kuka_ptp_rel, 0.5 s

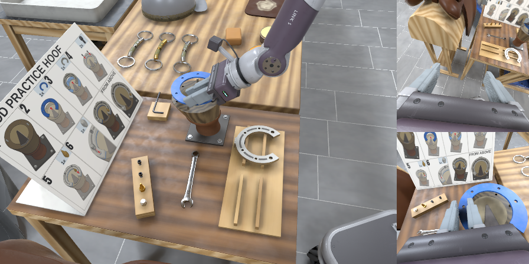R joints 10 61 17 81 -156 36 -11, 647 -345 170, 73 -37 -57, -44 -90 2, 21. L joints 28 -9 53 133 128 46 3, 358 202 297, 69 -28 -67, -37 -93 0, 94. Torso joints 865. Base. Camera 776 242 699, -16 -66 -74, -96 29 -5

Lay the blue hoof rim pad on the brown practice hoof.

R: PTP_REL {A1 0.26, A2 2.15, A3 -0.04, A4 -1.93, A5 -0.46, A6 0.14, A7 0.27}
R: GRIP(0.0)
